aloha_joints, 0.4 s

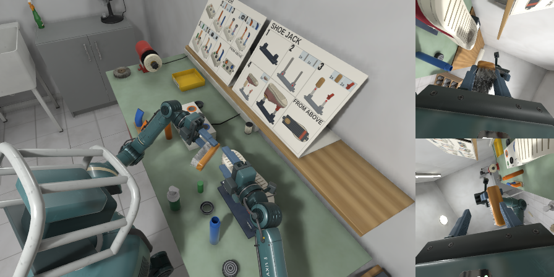R joints 80 29 -62 101 -57 35 63, 446 90 1161, 1 100 -8, -12 -7 -99, 65. L joints 39 44 -1 113 108 -75 -109, 449 180 1126, 32 -92 -21, 18 -16 97, 36. Torso joints 321. Base. Camera 189 -309 1749, 31 62 -72, 90 -44 0
[0.689, 0.767, -0.012, 1.977, 1.884, -1.305, -1.897, 0.33, 1.391, 0.512, -1.080, 1.768, -0.994, 0.611, 1.096, 0.59, 0.321, 0.000, 0.000, 0.000]

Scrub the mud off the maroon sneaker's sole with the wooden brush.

[0.653, 0.655, 0.062, 1.895, 1.907, -1.193, -1.974, 0.24, 1.392, 0.513, -1.076, 1.762, -0.989, 0.611, 1.101, 0.59, 0.321, 0.000, 0.000, 0.000]
